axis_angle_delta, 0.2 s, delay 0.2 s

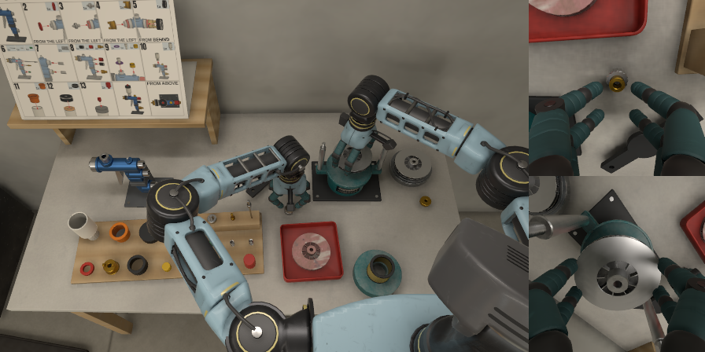R 552 22 149, 0 0 -100, -79 62 0, 85, tips 19 -49 131, 19 52 131, -19 51 131, -19 -50 131. L 479 184 39, 0 0 -100, 0 100 0, 30, tips 19 23 131, 19 -23 131, -19 -23 131, -19 23 131. Base. Camera -10 200 1032, 49 5 -87, 2 -100 -4

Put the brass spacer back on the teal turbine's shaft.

right position: 0.0 0.0 -0.1; gripper: 7.0; thumb: -0.1 2.2 0.0; index: 0.2 -3.5 -0.2; middle: 0.2 -3.4 -0.2; ring: 0.2 3.4 -0.3
left position: 0.0 0.0 -1.0; rotation: -0.08 -0.98 0.17 0.1; thumb: 0.0 0.0 0.0; index: 0.0 0.0 0.0; middle: 0.0 0.0 0.0; ring: 0.0 -0.1 0.0
base: 0.0 0.0 0.0
